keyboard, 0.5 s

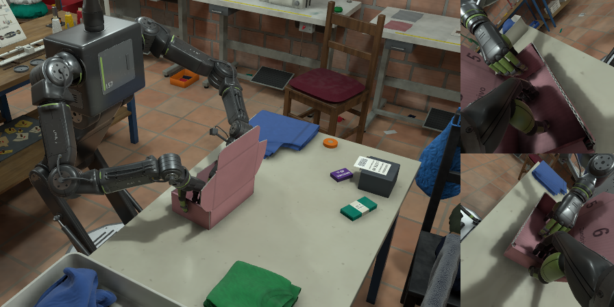R -108 1012 1259, -4 100 -6, 63 7 77, 26, tips 15 28 124, 21 68 126, 4 68 125, -12 66 122, -28 66 109. L -19 1042 1374, 0 100 0, 57 0 82, 59, tips 16 -10 124, 20 -85 125, 4 -83 125, -12 -85 122, -27 -87 110. Base. Camera 1059, 1 54 84, 100 -2 0

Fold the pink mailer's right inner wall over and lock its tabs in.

R> a2 s2 i2 q3 l1 x23 thumb 2 24 -9 index -1 -14 -5 middle 1 -7 -3 ring 0 -3 -1 little 0 -1 0
